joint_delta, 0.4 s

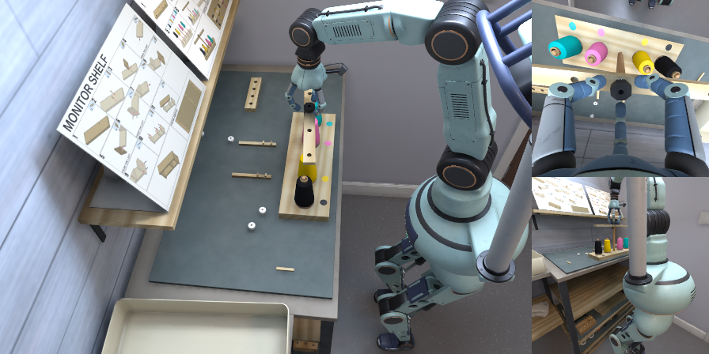R joints 28 4 101 4 68 -96, 373 -190 1143, -1 0 -100, 40 92 0, 48, tips 0 -32 146, 27 16 146, -28 17 146. Torso joints 284. Base. Camera 366 767 2053, 10 -61 -79, -100 -7 -8

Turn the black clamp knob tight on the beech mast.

R498499503497496030500t500500500i500500500m500500500 B500500500
